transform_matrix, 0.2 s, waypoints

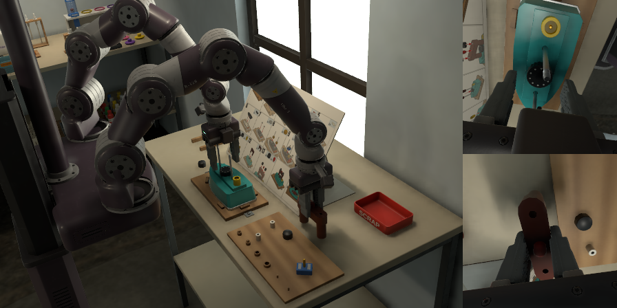R 466 -316 897, 0 0 -100, -100 0 0, 28. L 368 -37 934, 0 0 -100, -100 0 0, 58. Base. Camera -113 -1151 1664, 36 79 -51, 88 -46 -10
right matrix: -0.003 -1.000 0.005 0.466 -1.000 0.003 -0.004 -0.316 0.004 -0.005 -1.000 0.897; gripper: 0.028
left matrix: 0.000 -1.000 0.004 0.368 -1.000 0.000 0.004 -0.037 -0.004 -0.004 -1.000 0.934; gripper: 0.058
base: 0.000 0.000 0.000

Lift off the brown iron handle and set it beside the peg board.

right matrix: -0.003 -1.000 0.005 0.466 -1.000 0.003 -0.004 -0.317 0.004 -0.005 -1.000 0.893; gripper: 0.000
left matrix: 0.000 -1.000 0.005 0.368 -1.000 0.000 0.004 -0.038 -0.004 -0.005 -1.000 0.931
